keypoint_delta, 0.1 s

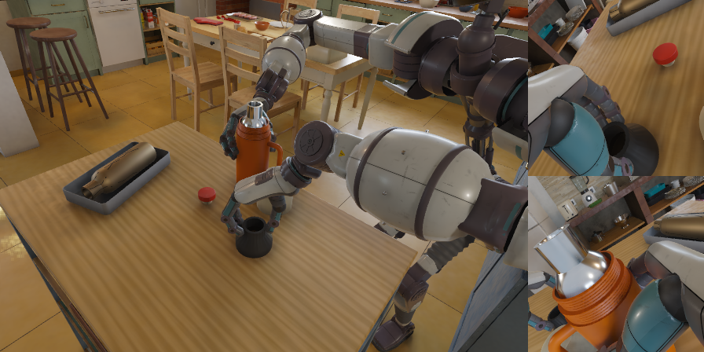R -4 467 755, 26 50 -83, -95 0 -30, 84, tips 22 7 153, 30 110 155, 6 113 154. L 9 521 515, 0 100 -1, 100 0 0, 44, tips 22 -26 153, 34 -89 154, 9 -91 154. Base. Camera 581, 3 60 80, 100 -5 0

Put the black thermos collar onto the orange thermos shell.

R500500500486500495514500504t503539495i500474499m500484499 L500500500485500500515500500t503465490i498519495m500518494 B500500500
